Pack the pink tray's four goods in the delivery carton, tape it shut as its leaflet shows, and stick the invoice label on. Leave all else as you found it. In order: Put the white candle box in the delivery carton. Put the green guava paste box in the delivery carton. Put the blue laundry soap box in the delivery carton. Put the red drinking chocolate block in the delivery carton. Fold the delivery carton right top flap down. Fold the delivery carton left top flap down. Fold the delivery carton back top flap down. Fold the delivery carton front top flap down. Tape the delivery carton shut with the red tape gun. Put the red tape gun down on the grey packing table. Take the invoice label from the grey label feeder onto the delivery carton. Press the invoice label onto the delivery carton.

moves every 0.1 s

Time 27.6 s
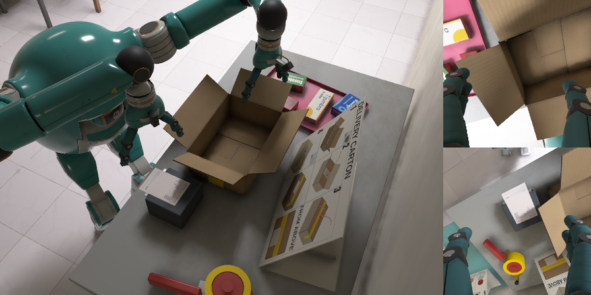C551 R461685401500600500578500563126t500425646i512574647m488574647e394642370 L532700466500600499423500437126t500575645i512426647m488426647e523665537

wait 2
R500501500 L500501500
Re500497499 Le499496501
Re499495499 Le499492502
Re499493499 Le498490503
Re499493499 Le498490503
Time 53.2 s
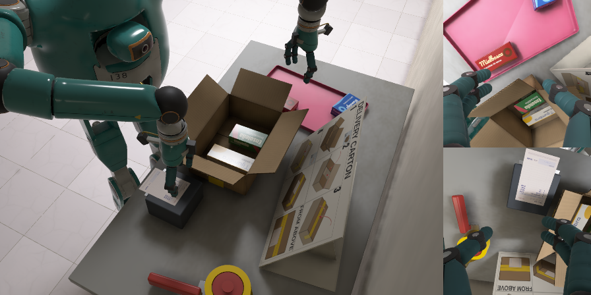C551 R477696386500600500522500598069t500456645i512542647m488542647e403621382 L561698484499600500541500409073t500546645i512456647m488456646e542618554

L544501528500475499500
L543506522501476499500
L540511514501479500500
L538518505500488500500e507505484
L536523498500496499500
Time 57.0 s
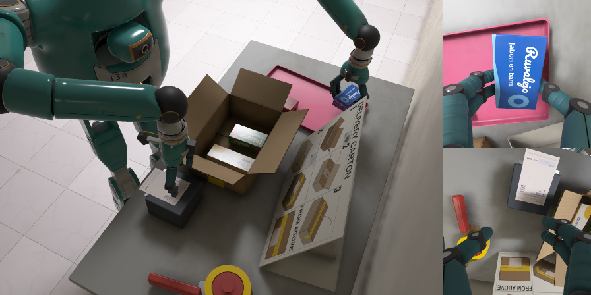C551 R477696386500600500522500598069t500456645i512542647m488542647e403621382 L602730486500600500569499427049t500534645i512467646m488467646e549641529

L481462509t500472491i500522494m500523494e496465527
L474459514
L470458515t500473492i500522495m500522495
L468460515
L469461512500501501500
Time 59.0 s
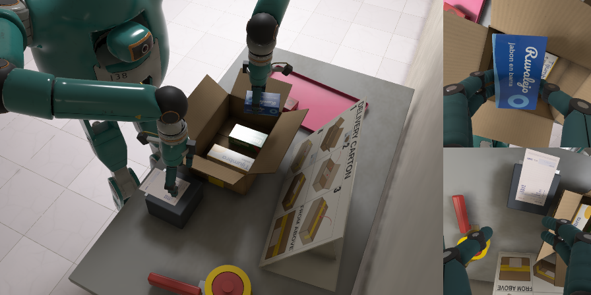C551 R477696386500600500522500598069t500456645i512542647m488542647e403621382 L523699448501600501480501402050t500534645i512467647m488467646e545617519

L462500465499519501500
L462501465500519500500
L464501467500518500500e486501457
L477500480500511500500
L492499493499504500500
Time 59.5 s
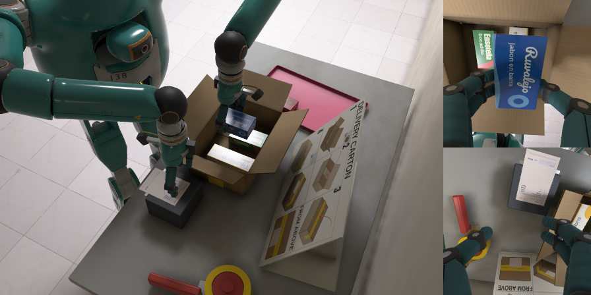C551 R477696386500600500522500598069t500456645i512542647m488542647e403621382 L506699434500600501454501411049t500534645i512467647m488467646e540618498

hold
hold
hold
hold
L500523500
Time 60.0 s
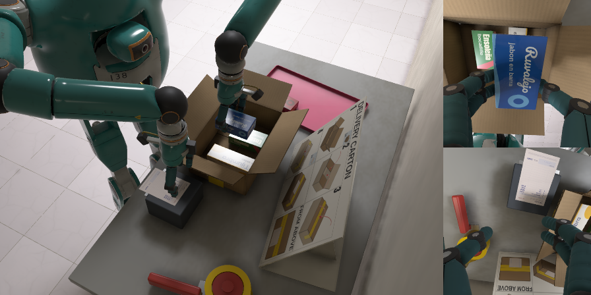C551 R477696386500600500522500598069t500456645i512542647m488542647e403621382 L506700433500600499454500411049t500534645i512467647m488467646e540618498

L501546501
L501555501
L501550499
L501544500e498523489
L500537500
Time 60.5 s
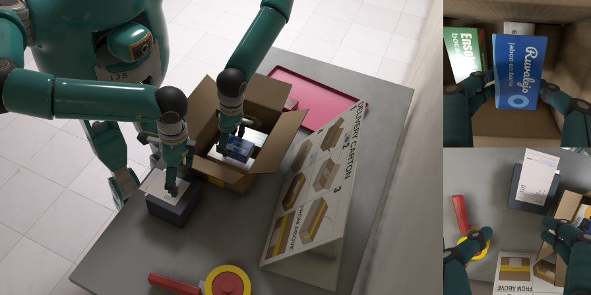C551 R477696386500600500522500598069t500456645i512542647m488542647e403621382 L506728434500600500454500411049t500534645i512467647m488467646e540633492

L500528500
L500520500
L500511500
hold
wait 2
Lt500486497i500511498m500511498
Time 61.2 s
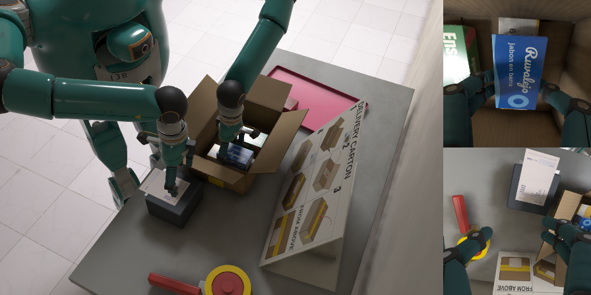C551 R477696386500600500522500598069t500456645i512542647m488542647e403621382 L506735434500600500454500411050t500534645i512467647m488467646e540638490

L499499501t500499500i500501500m500501500
L499496501t500502500i500499500m500499500
L500489502t500503500i500497500m500497500
L501471503t500503500i500496500m500496500
L501454504t500507500i500492500m500492500
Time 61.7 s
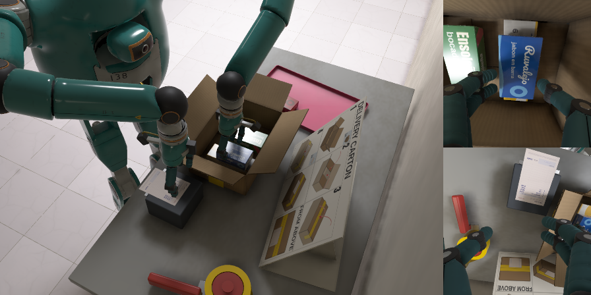C551 R477696386500600500522500598069t500456645i512542647m488542647e403621382 L507726435500600499454499411057t500538645i512463647m488463647e540635492

L501447505500501500500t500508500i500492500m500492500
L502449507
L506455511e502472519
L510462516
L516474525501502500500
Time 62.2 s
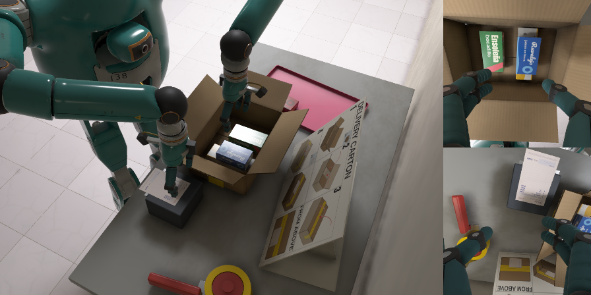C551 R477696386500600501522500598069t500456645i512542647m488542647e403621382 L510702441500600499453499412071t500545645i512456647m488456647e542619503

L521485533500503501500
L525492539500503501500
L528496543500503501500
L528498544500504500500
L528499544500504500500e497496553
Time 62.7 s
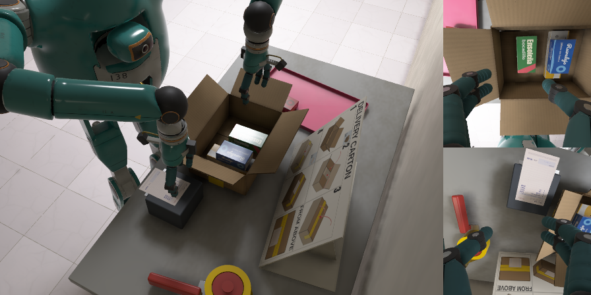C551 R477696386500600500522500598069t500456645i512542647m488542647e403621382 L525699463500600498447499415071t500545645i512456647m488456647e546617530

L529499544500504500500
L529498544500503501500
L529499545500503501500
L528499543500504500500
L526500541500504500500
